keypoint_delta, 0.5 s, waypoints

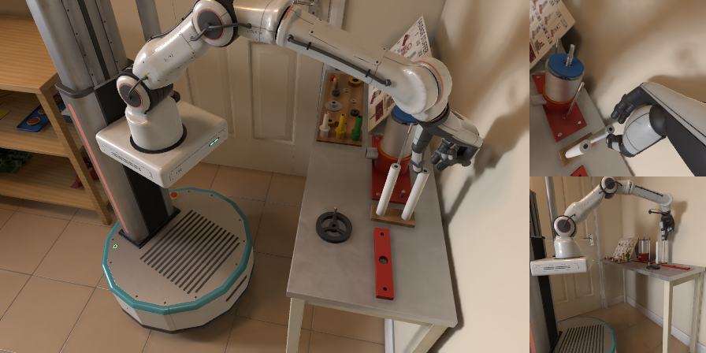R 395 631 658, -1 100 0, 94 1 34, 36, tips 22 38 177, 33 95 178, 9 95 178, -14 57 94, -30 55 85. Base. Camera 1594, -1 71 70, 100 1 0

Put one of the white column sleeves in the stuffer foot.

R500534499500500503500499503t500500499i500500500m500500500r500500501l500500500 B500500500
